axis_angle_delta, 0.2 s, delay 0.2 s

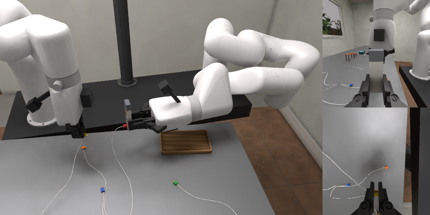R 352 -178 913, 3 1 -100, -98 20 -3, 8. L 358 -20 919, 9 -100 0, -100 -9 0, 24. Camera 931 -78 1420, -76 17 -62, 22 98 0

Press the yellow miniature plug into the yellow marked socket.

right position: 0.6 7.9 3.0; rotation: -0.02 -0.04 1.00 15.5; gripper: 0.0
left position: 0.0 0.0 0.0; rotation: -0.21 -0.11 -0.97 0.1; gripper: 0.0
